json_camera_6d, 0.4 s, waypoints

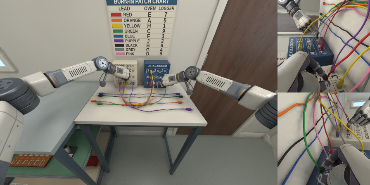R 191 -51 693, -3 18 98, -100 2 -3, 0, tips 16 38 124, 17 54 125, 6 43 70, -10 41 62, -21 39 56. L -93 -95 669, 6 19 98, -100 -5 7, 0, tips 15 -39 123, 16 -53 124, 7 -43 71, -10 -40 62, -21 -39 56. Base. Head 0 34. Camera 399, 0 -83 -56
{"right": {"position": [0.191, -0.051, 0.693], "rotation": [0.030, 0.982, -0.184, -0.999, 0.024, -0.032], "gripper": 0.000, "thumb": [0.016, 0.038, 0.124], "index": [0.017, 0.054, 0.125], "middle": [0.006, 0.043, 0.070], "ring": [-0.010, 0.041, 0.062], "little": [-0.021, 0.039, 0.056]}, "left": {"position": [-0.093, -0.095, 0.669], "rotation": [-0.056, 0.982, -0.182, -0.997, -0.045, 0.065], "gripper": 0.000, "thumb": [0.015, -0.039, 0.123], "index": [0.016, -0.053, 0.124], "middle": [0.007, -0.043, 0.071], "ring": [-0.010, -0.040, 0.062], "little": [-0.021, -0.039, 0.056]}, "base": [0.000, 0.000, 0.000], "head": [0.001, 0.599]}

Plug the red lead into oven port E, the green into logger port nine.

{"right": {"position": [0.192, -0.053, 0.696], "rotation": [0.030, 0.982, -0.185, -0.999, 0.025, -0.032], "gripper": 0.000, "thumb": [0.016, 0.046, 0.122], "index": [0.017, 0.049, 0.123], "middle": [0.006, 0.043, 0.065], "ring": [-0.010, 0.041, 0.058], "little": [-0.021, 0.040, 0.053]}, "left": {"position": [-0.093, -0.097, 0.671], "rotation": [-0.056, 0.982, -0.182, -0.997, -0.045, 0.065], "gripper": 0.000, "thumb": [0.016, -0.049, 0.120], "index": [0.018, -0.043, 0.121], "middle": [0.007, -0.044, 0.066], "ring": [-0.010, -0.041, 0.057], "little": [-0.021, -0.040, 0.053]}, "base": [0.000, 0.000, 0.000], "head": [-0.001, 0.600]}
